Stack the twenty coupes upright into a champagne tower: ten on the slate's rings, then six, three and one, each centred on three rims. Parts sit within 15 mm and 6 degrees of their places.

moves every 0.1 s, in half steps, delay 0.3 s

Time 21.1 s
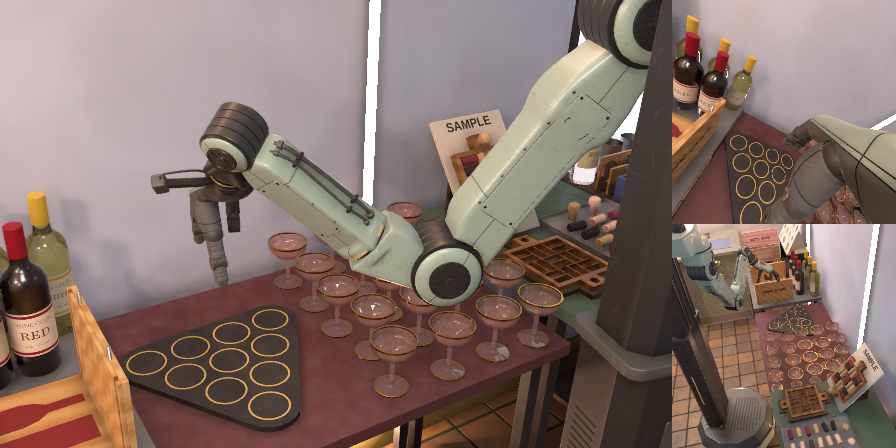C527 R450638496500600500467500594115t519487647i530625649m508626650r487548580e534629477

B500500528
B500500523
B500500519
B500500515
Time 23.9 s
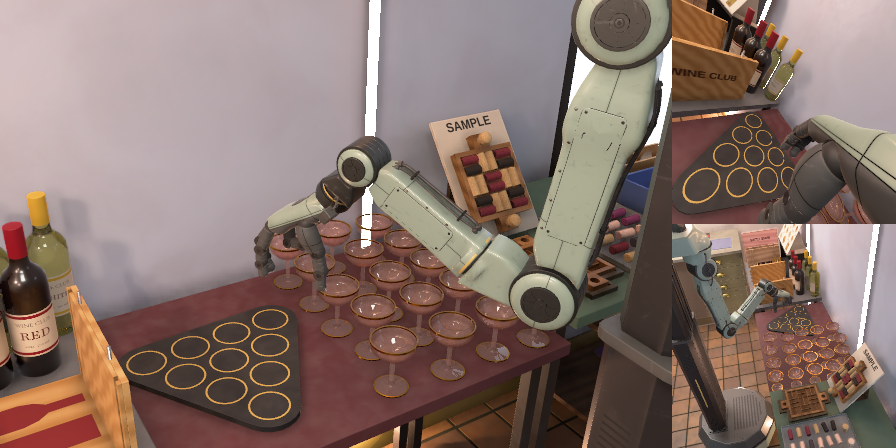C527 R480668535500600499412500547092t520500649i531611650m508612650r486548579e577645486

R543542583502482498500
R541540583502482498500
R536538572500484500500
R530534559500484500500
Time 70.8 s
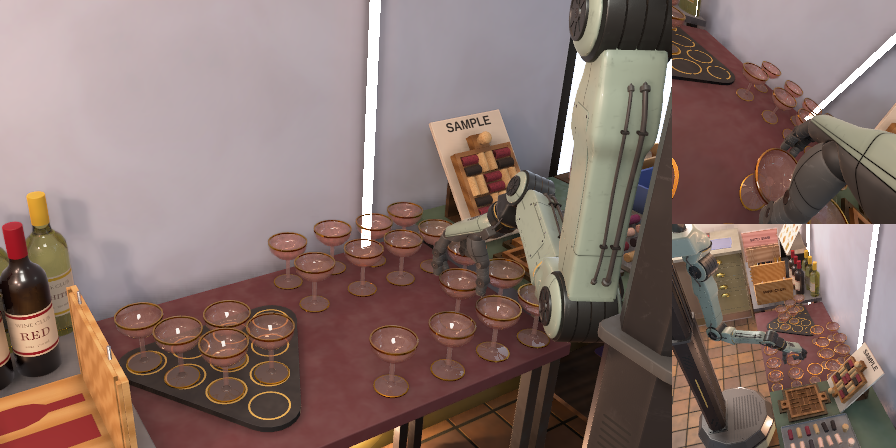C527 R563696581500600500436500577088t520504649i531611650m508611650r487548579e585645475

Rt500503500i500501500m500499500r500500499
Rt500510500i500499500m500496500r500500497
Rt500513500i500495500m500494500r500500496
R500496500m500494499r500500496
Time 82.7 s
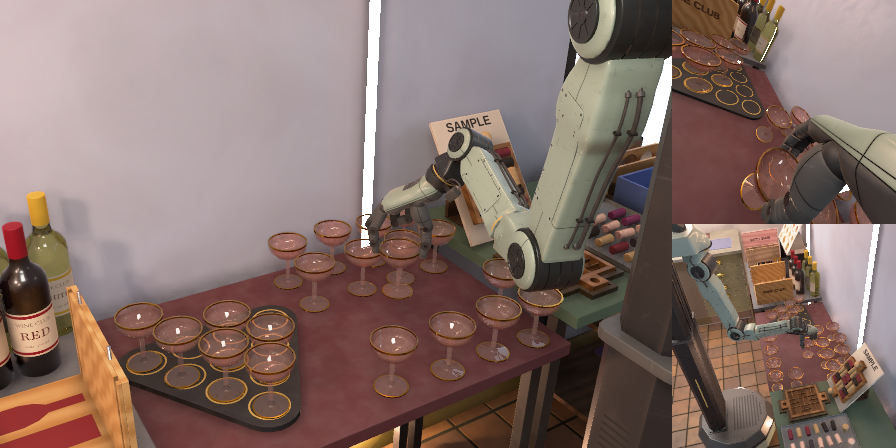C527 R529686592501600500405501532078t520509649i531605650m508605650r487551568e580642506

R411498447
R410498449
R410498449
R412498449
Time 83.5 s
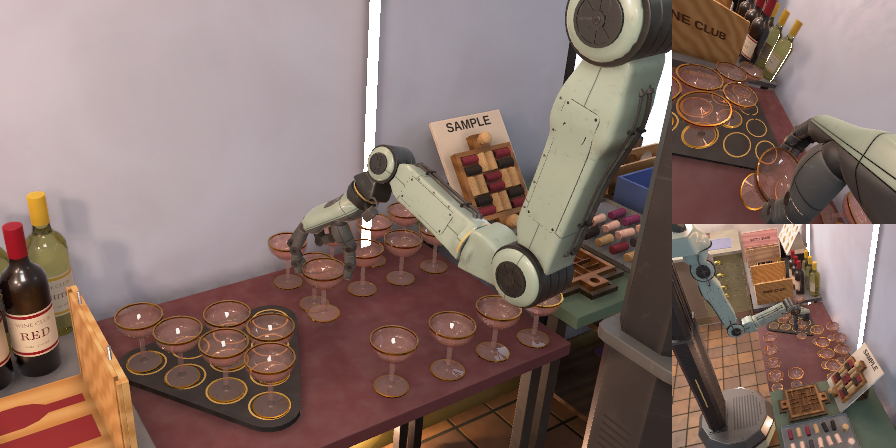C527 R490685569501600500405501532078t520509649i531605650m508605650r487551568e573643498

R437506463
R457508476
R476510486
R489504494
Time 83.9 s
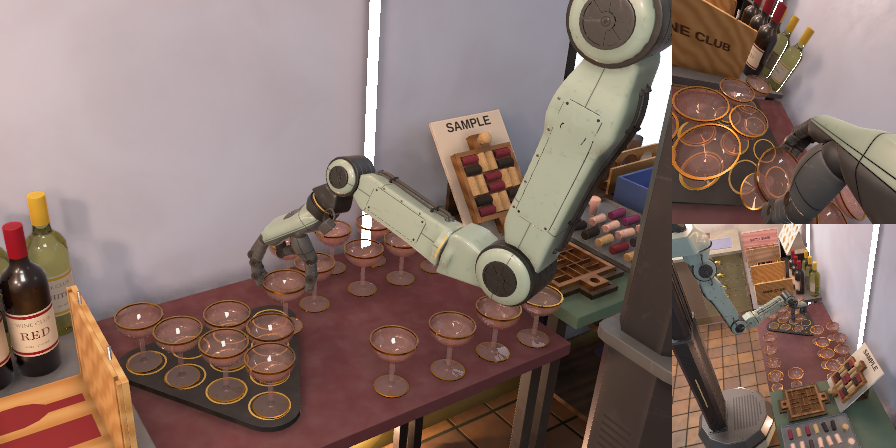C527 R472686559501600500405501532078t520509649i531605650m508605650r487551568e567642498

hold
hold
hold
R502512498
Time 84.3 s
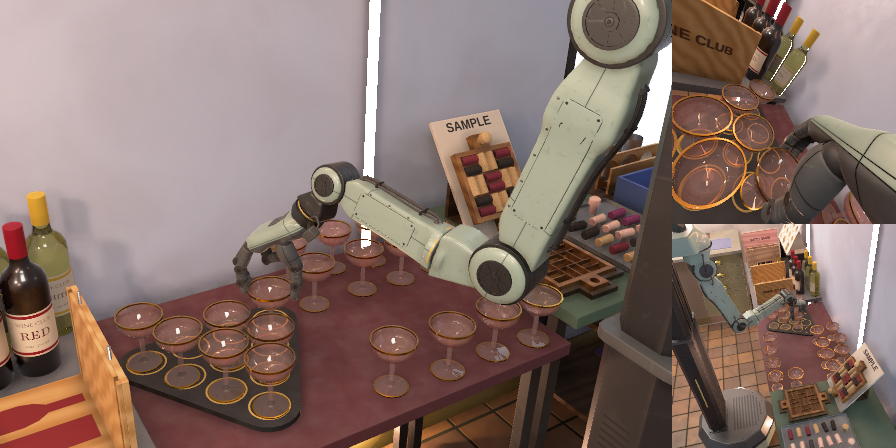C527 R467688556500600500405500532078t520509649i531605650m508605650r487551568e564641498

R501524496
R499524496
R499516496
R500510498
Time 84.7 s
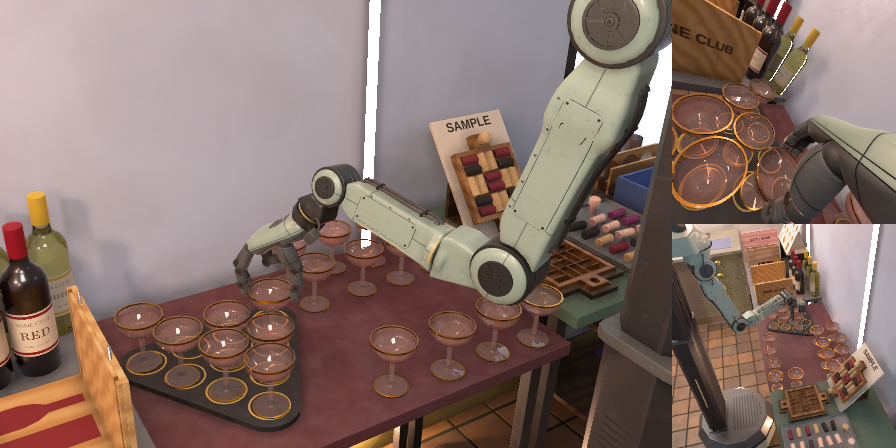C527 R467690555500600500405500532078t520509649i531605650m508605650r487551568e564641498

R500506498500502500500t501510500i499494500m500494500r500501500
Rt500503500i500498500m500498500r500501500
Rt500499500i500501500m500501500r500499500
Rr500499500
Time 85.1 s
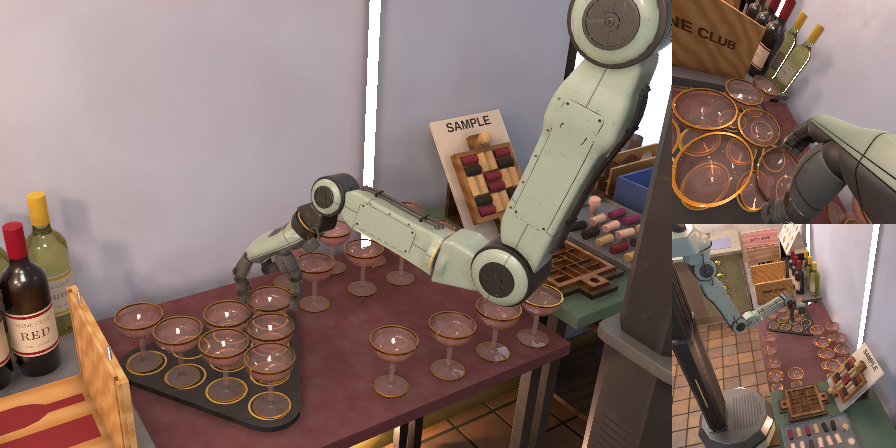C527 R466693555500600500405500532078t520509649i531605650m508605650r487551568e565642498

Ri500501500m500501500
Rt500499500i500501500m500501500
Rt500498500i500503500m500503500
Rt500497500
Ri500501500m500501500r500500502
R500488500t500499500r500499506
R502474502t500498500i500501500m500501500r500497507
R511464520t500495500i500504500m500504500r500498508
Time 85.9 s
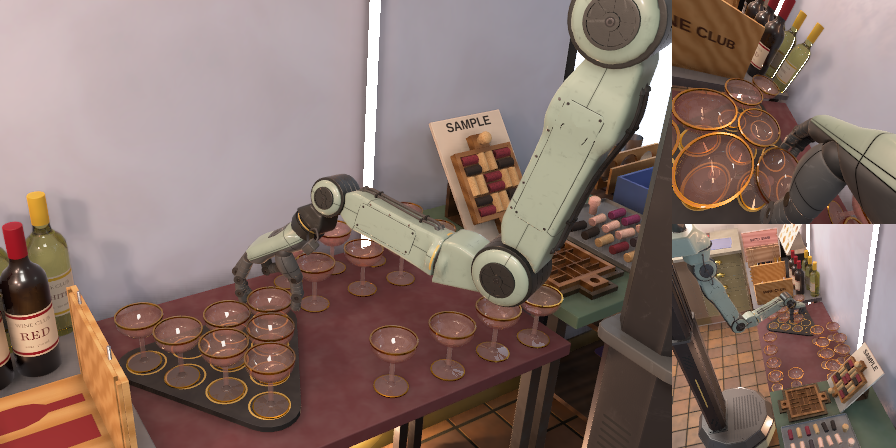C527 R466693555500600500405500532086t519504649i531609650m508609650r487551568e565642497

R520462541
R529470563r500500504
R539484580
R542496587
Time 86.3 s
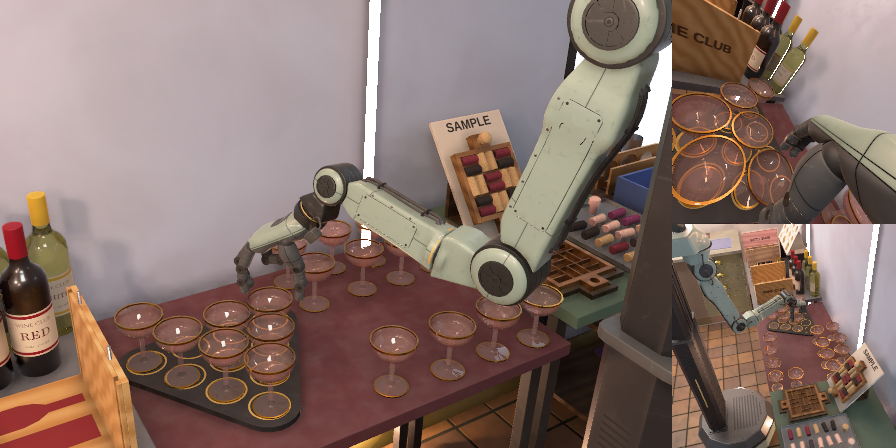C527 R468687558500600500405500533092t519500649i531611650m508612650r487548577e565642498

R542502587
R542504585
R541506583
R536510572
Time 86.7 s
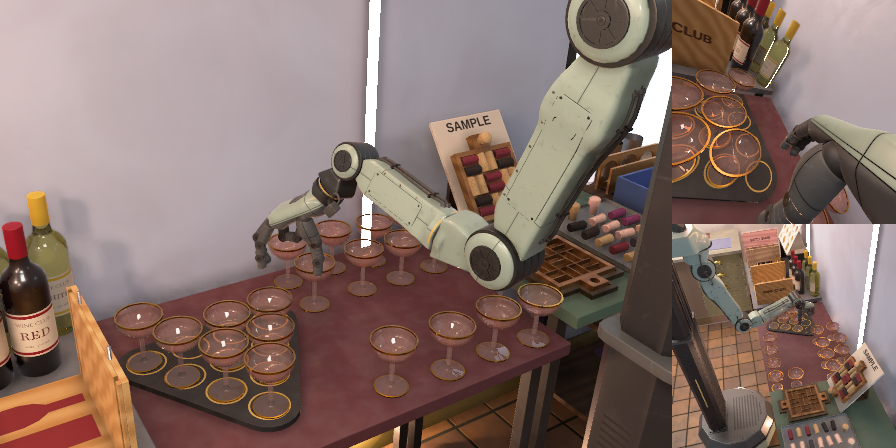C527 R476684575500600500405500532095t519499649i531613650m508613650r487548579e563640505

R530514559
R519514539
R509512520
R503508507
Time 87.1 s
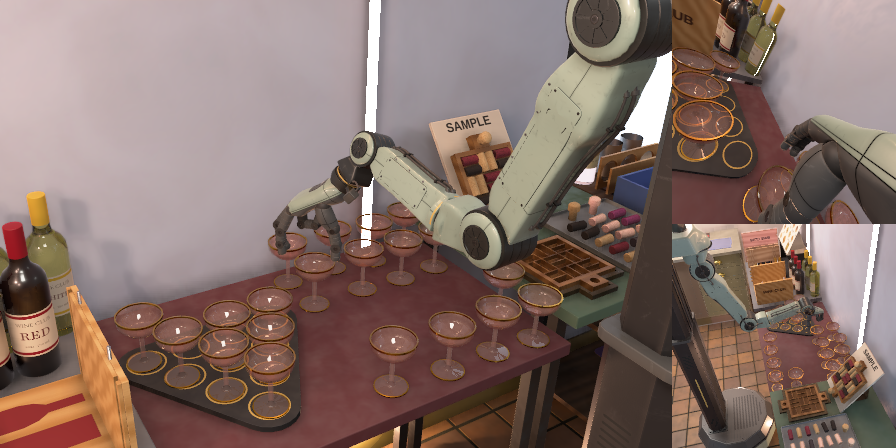C527 R485686592500600500405500532095t519499649i531613650m508613650r487548579e563637515

hold
R500500500
hold
R500502500
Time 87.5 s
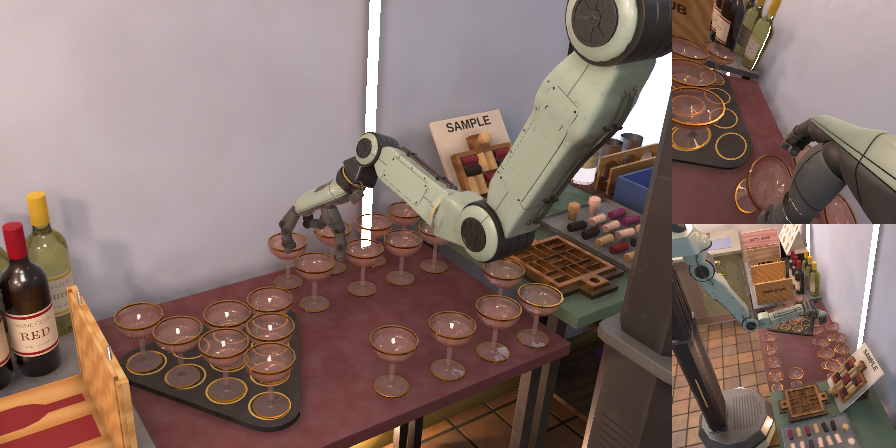C527 R487689596500600500405500532095t519499649i531613650m508613650r487548579e562635519

R500514498
R500528498t500502500i500499500m500499500
R500532500t500504500i499498500m500498500
R500528500t500501500
R500518500t500503500i500496500m500496500
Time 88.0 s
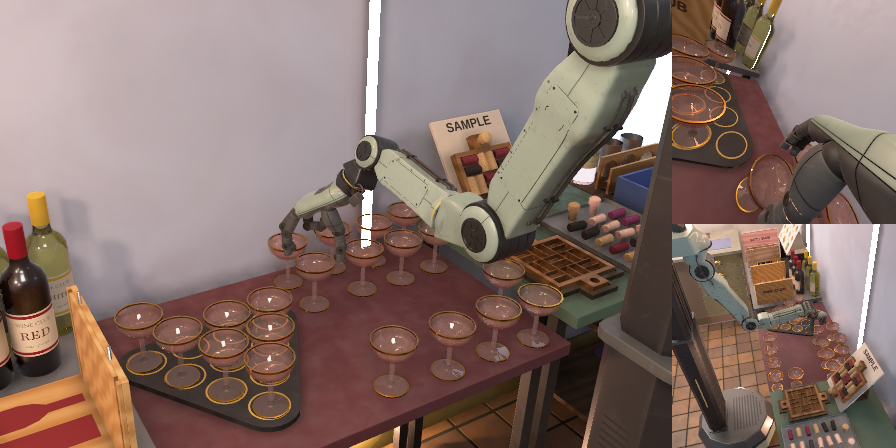C527 R487691596500600500405500532095t519499649i531613650m508613650r487548579e562635518

R500508500t500506500i500493500m500493500
Rt500510500i500495500m500495500
Rt500505500i500495500m500495500
Rt500499500i500499500m500499500
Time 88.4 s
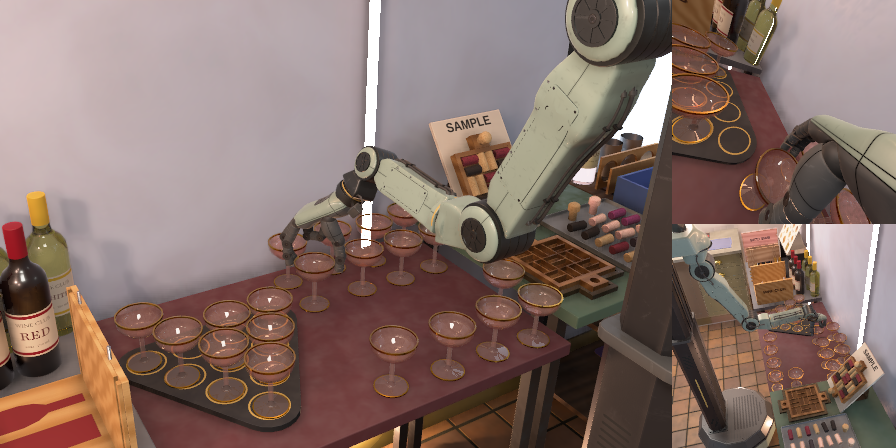C527 R487696596500600500405500532088t520502649i531609650m508609650r487548579e562635518

R500500500t500504500i500497500m500498500
Rt500511500i500495500m500496499r500501497
Rt501515500i500494500m500494499r500500496
R500498500i499493500
R500484500t501514500i499492500m500493500r500500497
R496466499500498500500r500500497
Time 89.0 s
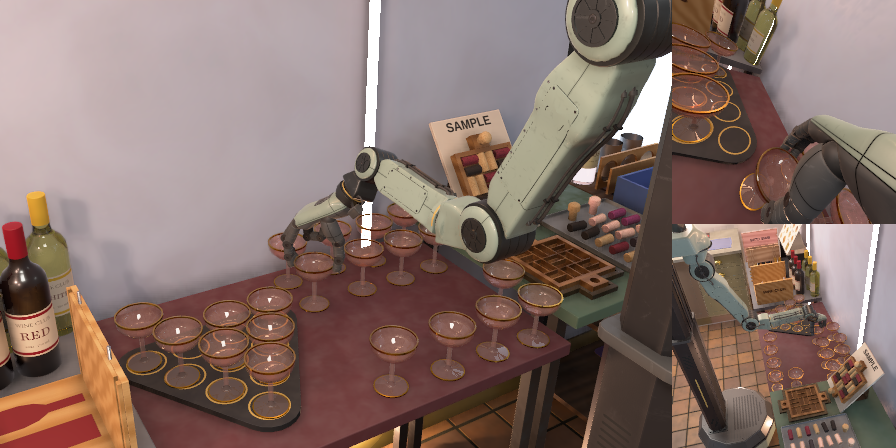C527 R487696596500600500405500532079t519507649i531605650m508605649r487549578e562635518

R473454494500488500500r500500497
R443452488500476500500r500501497
R418468482500472500500r500501497
R401484473500472500500
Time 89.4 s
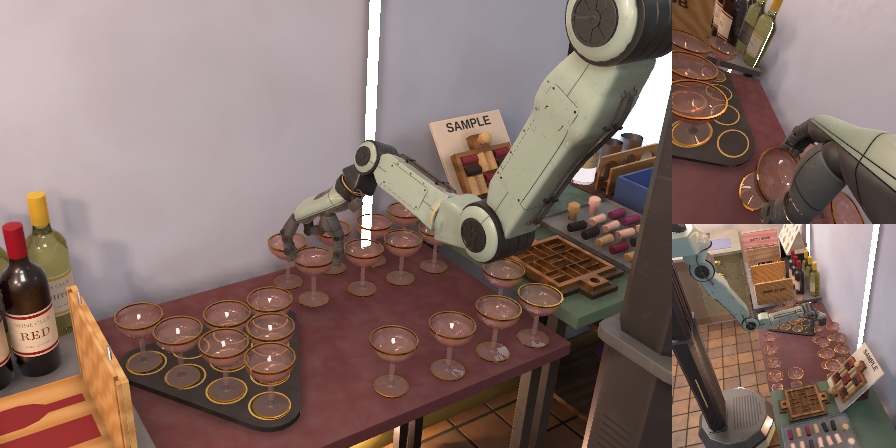C527 R486692596500600500405500531078t520508649i531605650m508604650r487548573e562635518

R399492459500474500500r500501497
R407494446500474502500
R420494428500472502500
R431494417500472502500t500514500r499502499
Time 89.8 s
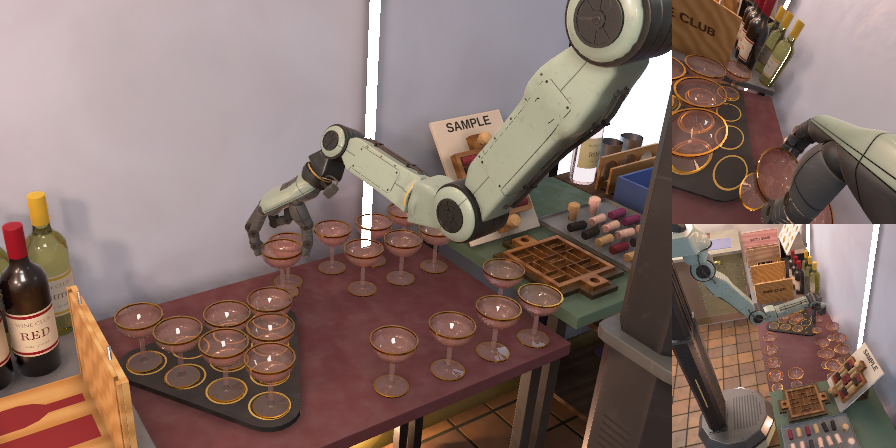C527 R467686591501600501401500510078t520508649i531605650m508604650r487549570e552630525

R447500422500474502500
R459506431498474500500
R472512454498480500500
R483514475500490502500
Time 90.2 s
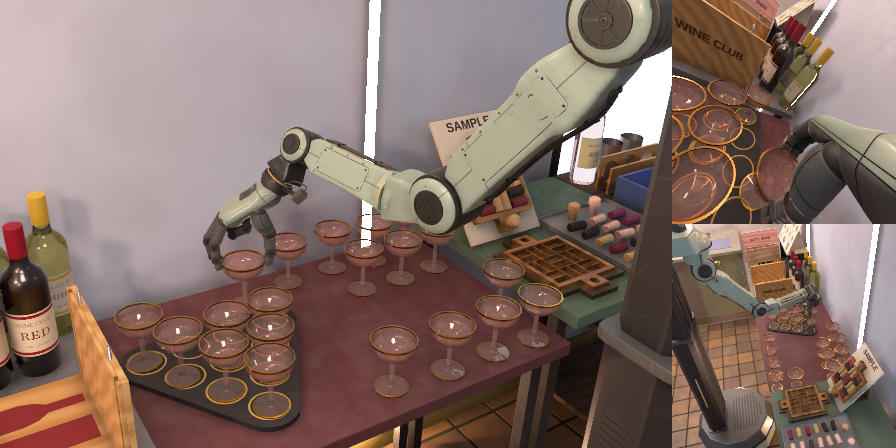C527 R450685575500600501401500489078t520508649i531605650m508604650r486551568e542625524

R495510491500496502500
hold
hold
R500500498
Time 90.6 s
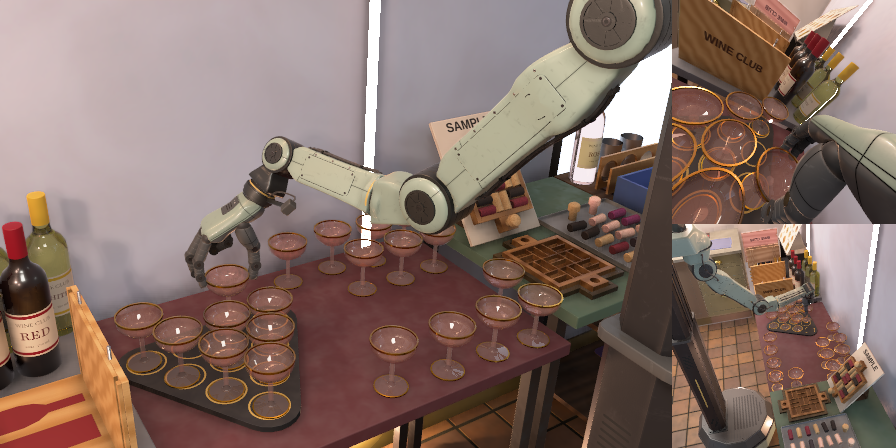C527 R444688566500600500403500477078t520508649i531605650m508604650r486552567e538624522

hold
hold
R502512500
R506522501
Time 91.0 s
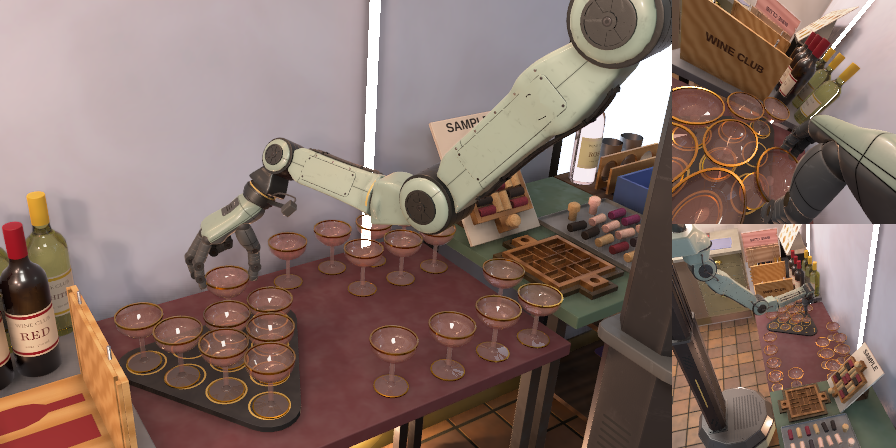C527 R444688566500600500403500477078t520508649i531605650m508604650r486552567e538624522

R506522499
R505518497
R502512498
R500506500t500511500i500494500m500495499
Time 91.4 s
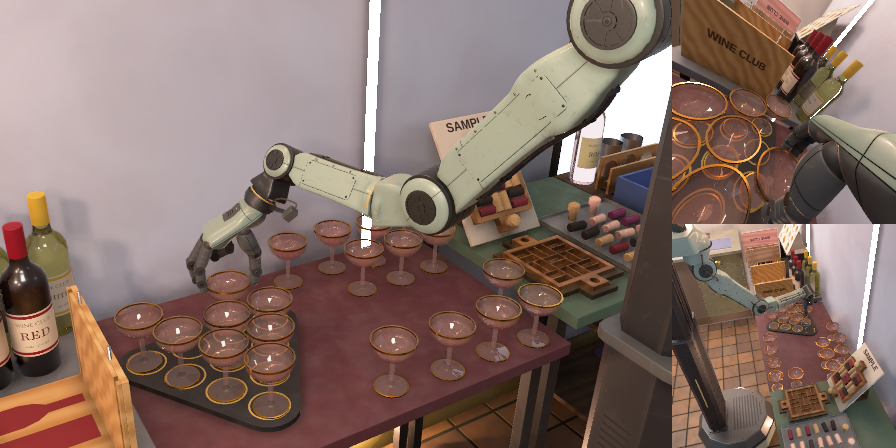C527 R445691566500600500403500477078t520508649i531605650m508604650r486552567e538624522

R500502500t500504500i500498500m500498500
Rt500499500i500501500m500501500
hold
Ri500501500m500501500
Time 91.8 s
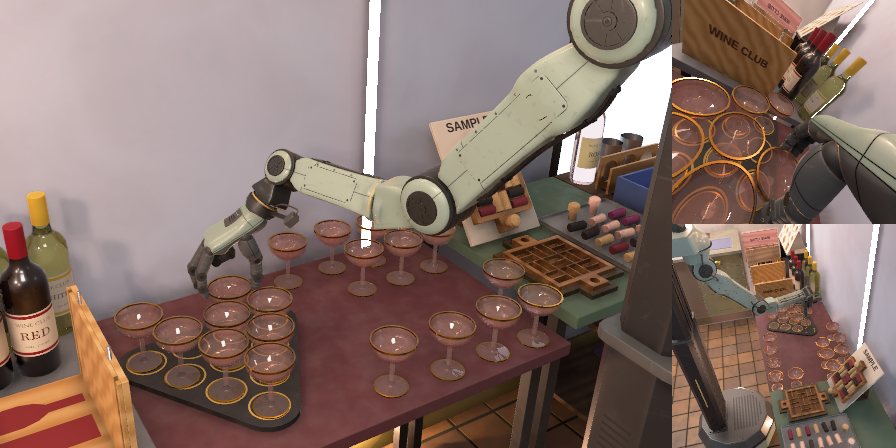C527 R445693565500600500403500477078t520508649i531605650m508604650r486552567e538624522

Rt500499500i500501500m500501500
Rt500497500i500503500m500503500
hold
Rt500499500r500499503
Rr500499506
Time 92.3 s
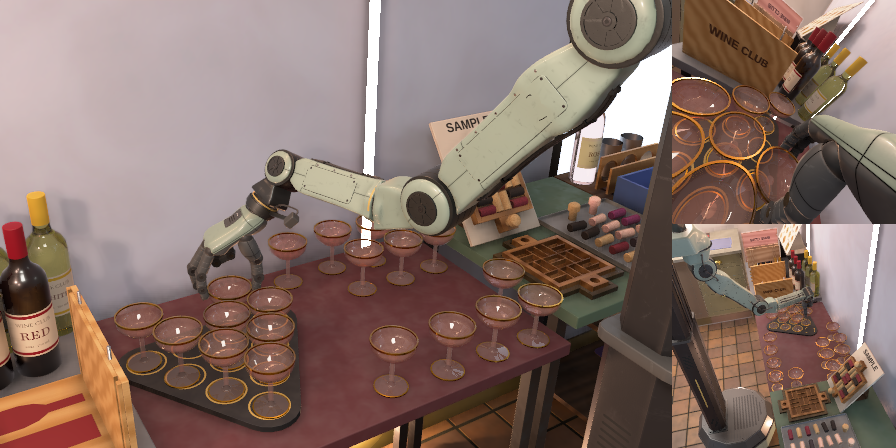C527 R445694565500600500403500477083t520505649i531607650m508607650r486552567e539624522

R500498500r500499506
R500486500r501499506
R501472504500502500500t500499500i500501500m500502500r501499505
R511464522500510500500t500495500i500504500m500505500r500498505
R522464544500520500500
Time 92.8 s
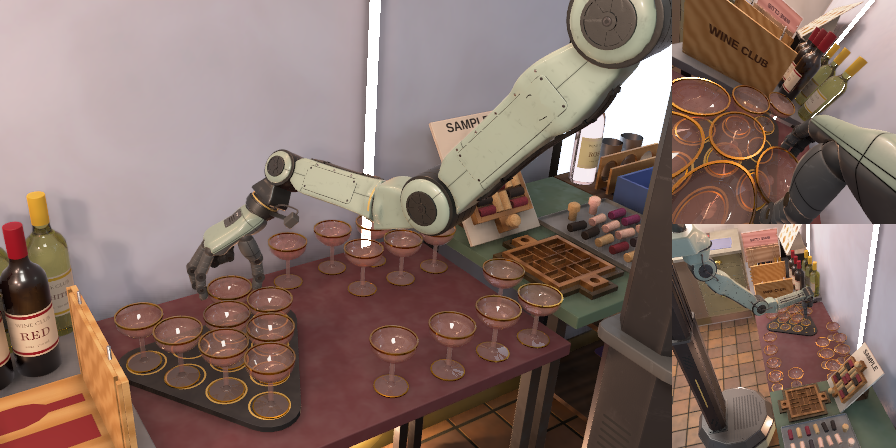C527 R445693565500600500403500477086t520504649i531609650m508608650r486551573e539624522

R533474567500524500500t500497500r500499502
R541486583500526500500
R543494591498528500500
R541498591500526500500
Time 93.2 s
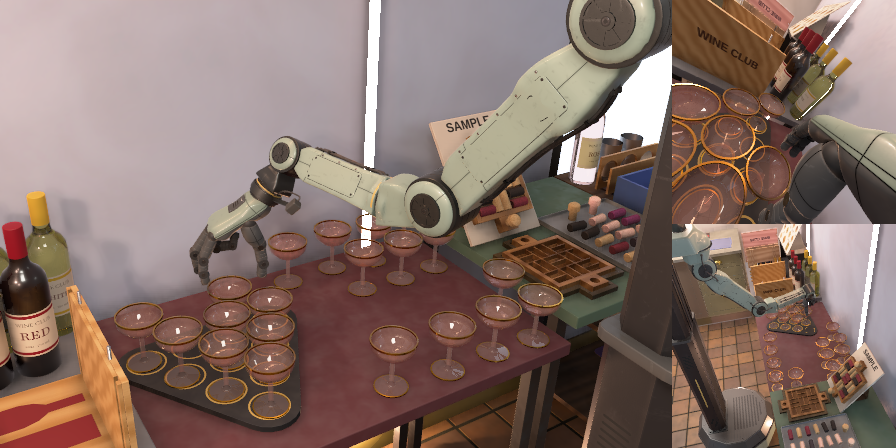C527 R448686570500600500401500485094t519500649i531612650m508612650r486548579e541626522

R541500591502526498500
R542504589500526498500
R544506589500528500500
R542506587502528500500
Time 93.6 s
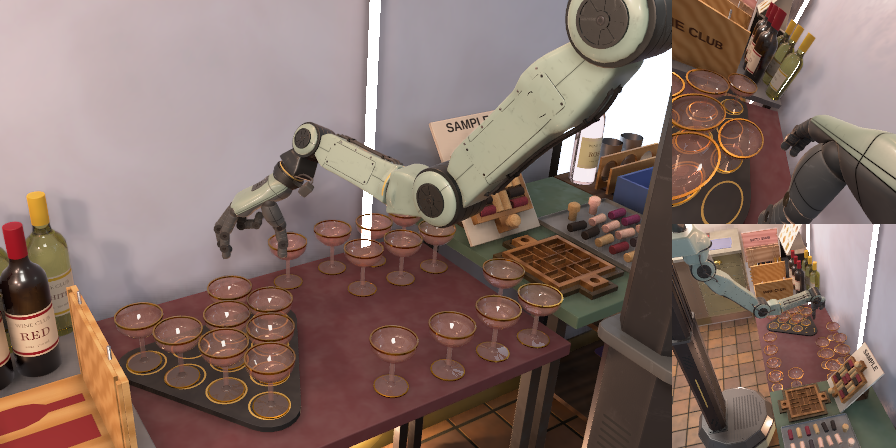C527 R457684590499600500400499505095t519499649i531613650m508613650r487548580e544624529

R535508576502526500500
R528510561502524500500
R519514539502518498500
R511514522
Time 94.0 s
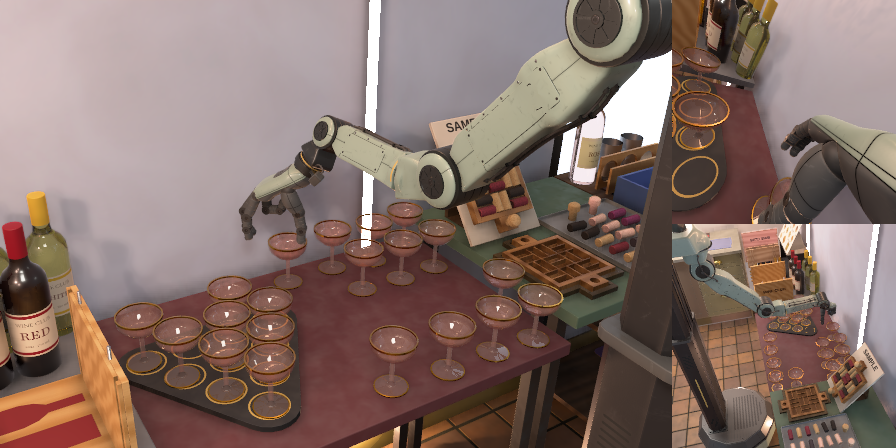C527 R466686609500600499403500526095t519499649i531613650m508613650r487548580e546619537

R505508509502502500500
hold
hold
hold
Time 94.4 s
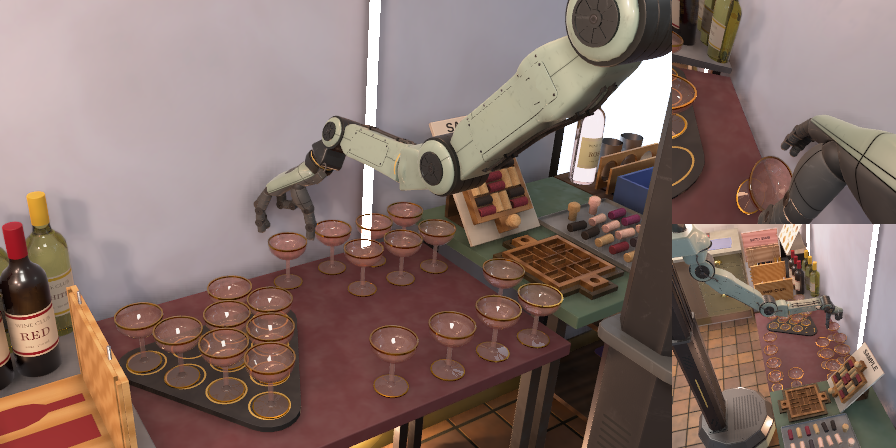C527 R471689619500600499407500538095t519499649i531613650m508613650r487548580e547616542

hold
hold
R498500498
hold
R500500500
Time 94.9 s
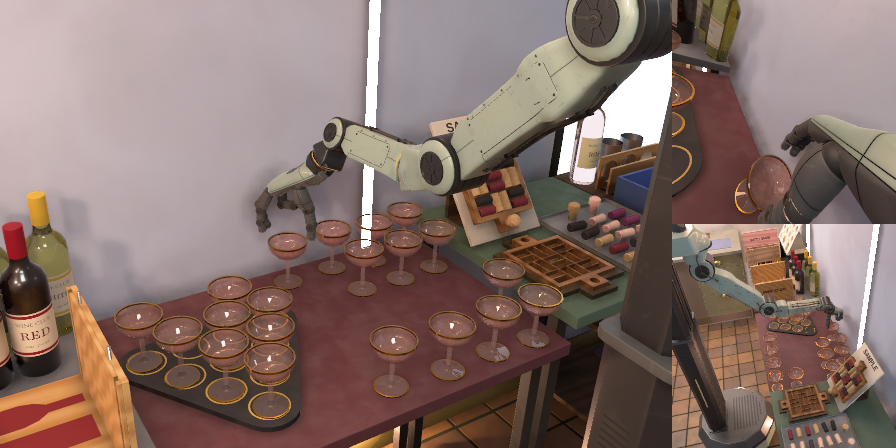C527 R471689620500600500408500538095t519499649i531613650m508613650r487548580e547616541

hold
hold
R500516498
R502530500t500502500i500499500m500499500
R502532500500502500500
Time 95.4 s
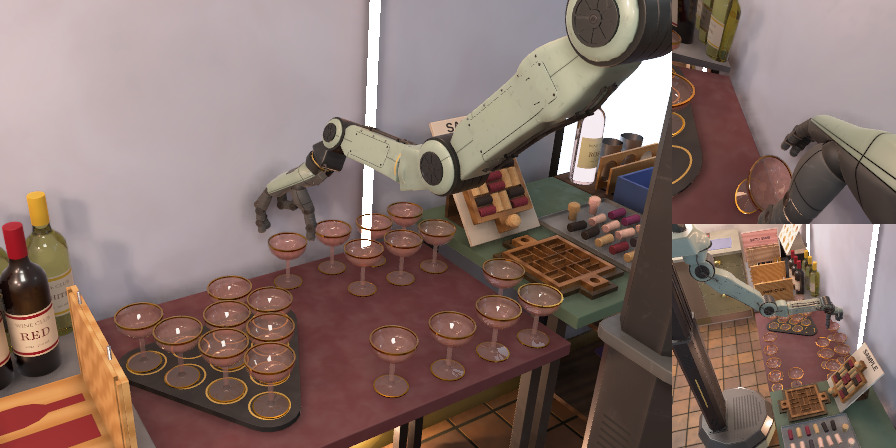C527 R471689619500600500408500538095t519499649i531613650m508613650r487548580e547616541

R500526502i500497500m500498500
R500518500t500504500i500494500m500495500
R500508500t500508500i500494500m500492500
Rt500510500i500494500m500490500
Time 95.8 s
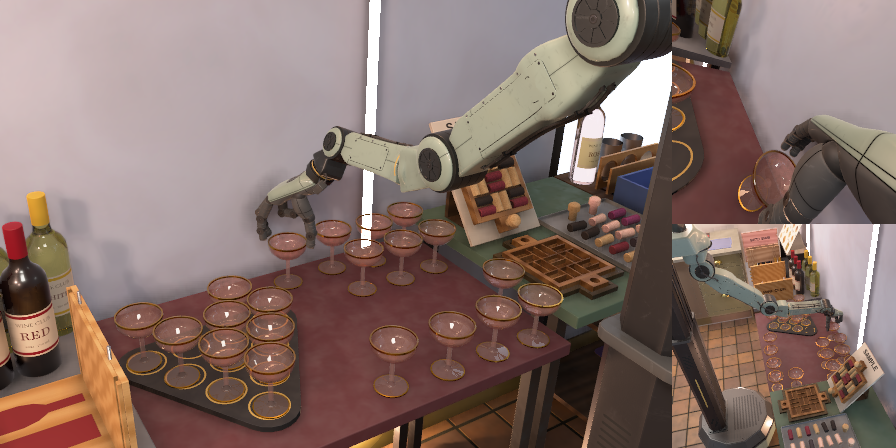C527 R471695619500600500408500539093t520500649i531612650m508612650r487548580e546615542

Rt500505500i500494500m500495500
Rt500502500i500498500m500499500
Rt500507501i499497501m500498500r500500498
Rt500513500i499495500m500496499r500500496
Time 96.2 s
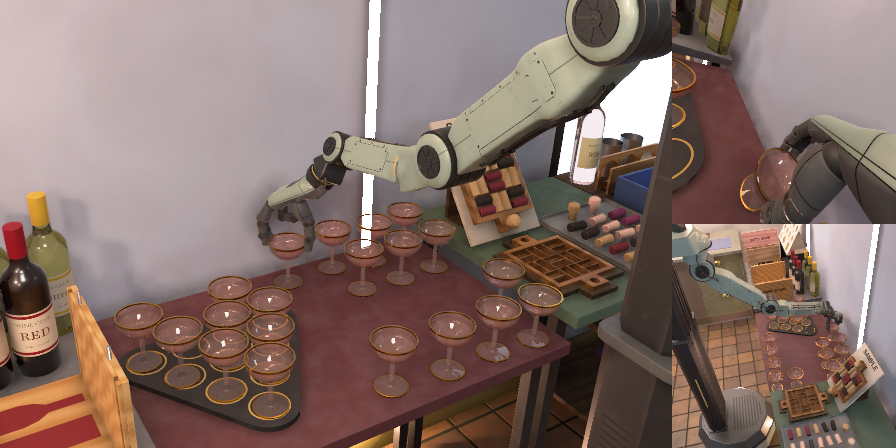C527 R471696619500600500408500539079t520506649i531605650m508604650r487548580e546614543

Rt500514500i499493500m500494499
R500498500r500500496
R500484500i500492500m500493499r500500497
R500464500r500500497
R500442498500504500500r500501497
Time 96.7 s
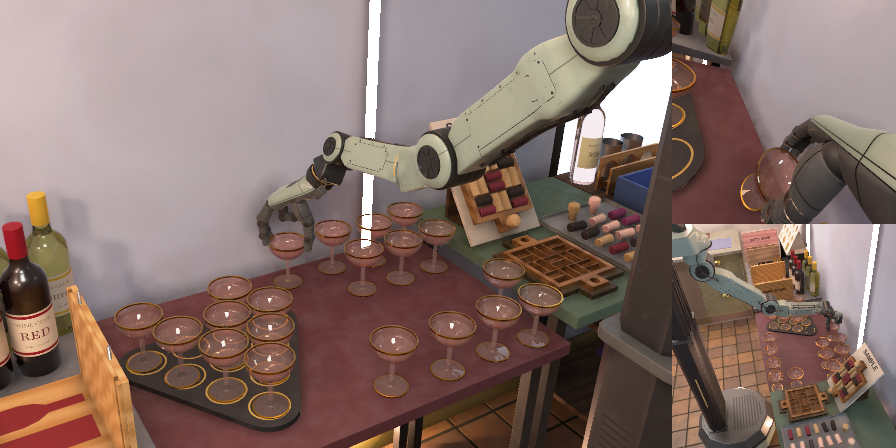C527 R471696619500600500408500539078t519508649i531605650m508604650r487548576e546614543

R499426496498510500500
R488416482498514500500t501513500i499493500m500494500r500501497
R475414464500514498500
R460428444500514498500r500501497
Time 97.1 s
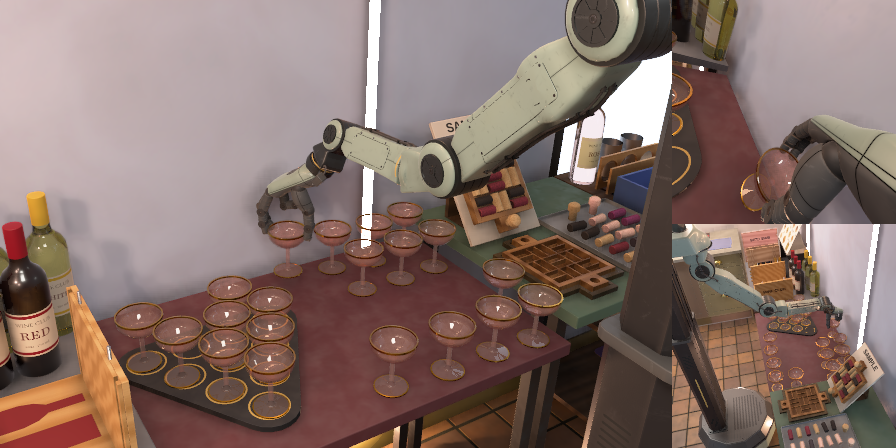C527 R471687619500600500409500541078t519508649i531604650m508604649r487549572e547617541

R448444428500514500500
R441460417498514500500
R440464412498514500500r500502499
R440468412500514500500
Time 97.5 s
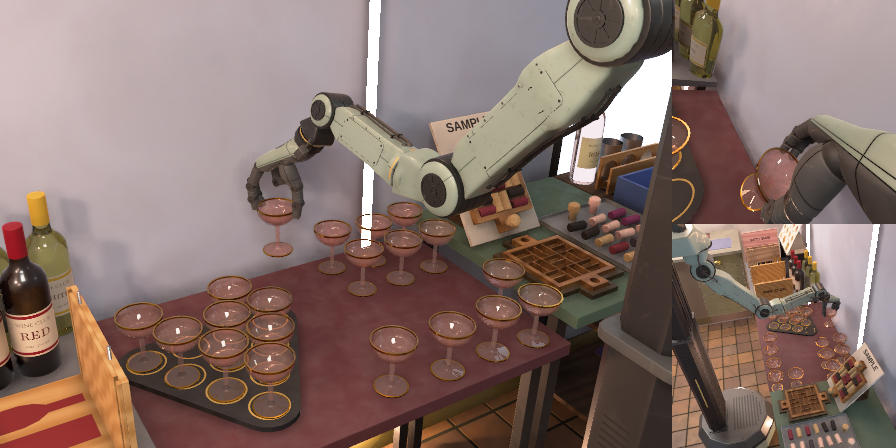C527 R464670610500600500414500551078t520508649i531604650m508604650r487550568e546622533

R440468412500514500500
R440468412498512500500
R440466414498512500500
R440468414500514500500
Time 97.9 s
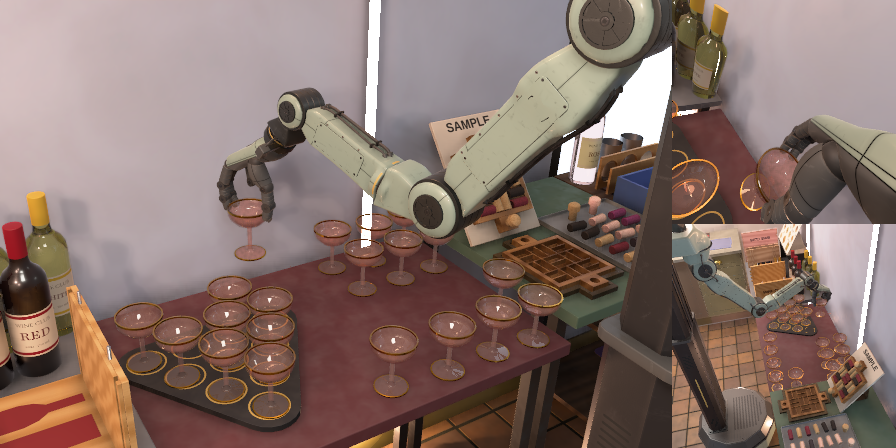C527 R451662591500600500420500561078t520508649i531604650m508604650r487552567e542626522

R440468412500514500500
R440474410500514500500
R440486412500514500500
R452524430498514500500
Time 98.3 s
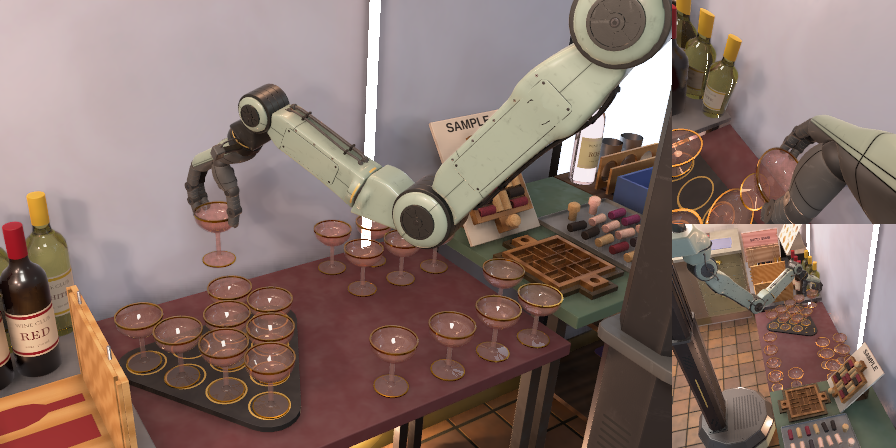C527 R438655571500600500427500569078t520508649i531604650m508604650r487552567e535626513

R470568455498514500500
R487598480500514500500
R497606495500514500500
R502600500500514500500
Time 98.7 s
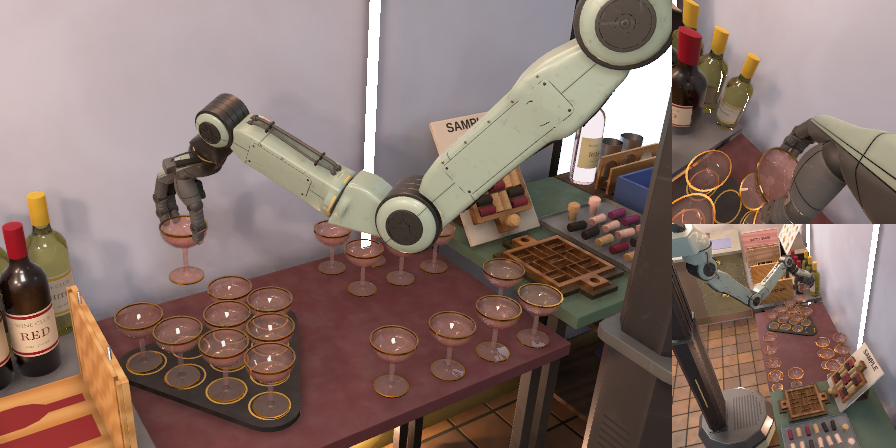C527 R426657554500600500436500577078t520508649i531604650m508604650r487552567e527623505

R502588500500512502500
R502566500500510502500
R502544502502508500500
R500522502
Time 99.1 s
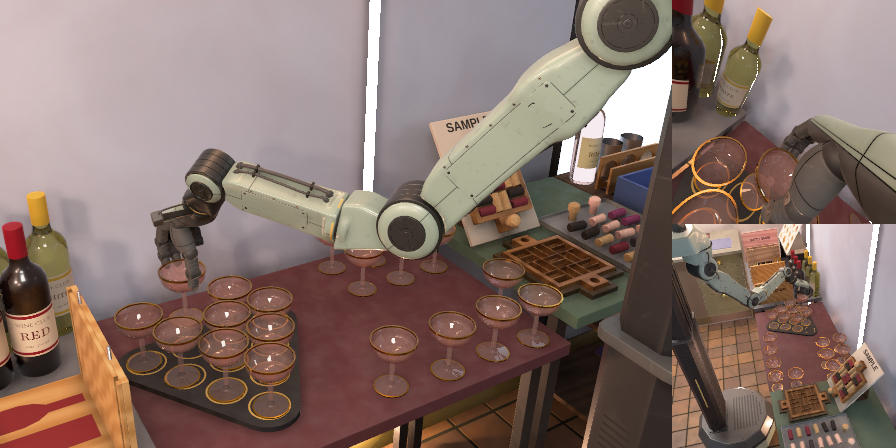C527 R425679552501600499444501583078t520508649i531604650m508604650r487552567e527624502

hold
R502500500
hold
hold
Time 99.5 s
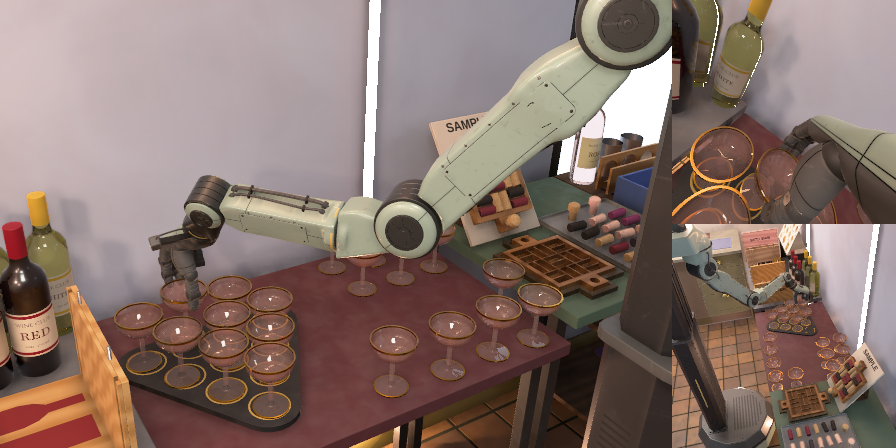C527 R425688553500600500448500586078t520508649i531604650m508604650r487552567e526624502

hold
hold
R502498500
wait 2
R502510498
R503522496
